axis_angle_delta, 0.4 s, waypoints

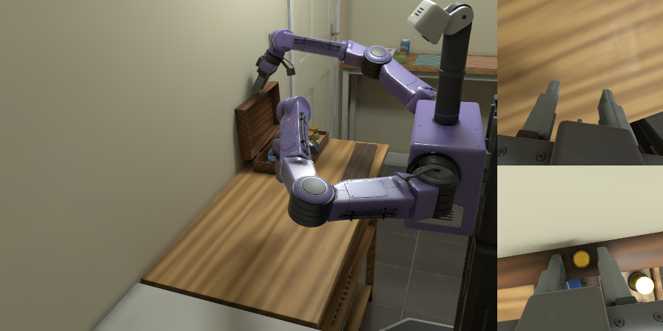R 712 -400 1075, 50 -2 -87, -5 -100 -1, 41. L 464 72 972, 13 -10 -99, -61 -80 0, 49. Base. Camera 103 1284 1642, 33 -83 -45, -94 -34 -7

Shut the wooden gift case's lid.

right position: 0.6 -0.1 -0.9
left position: 0.0 0.0 0.0
base: 0.0 0.0 0.0
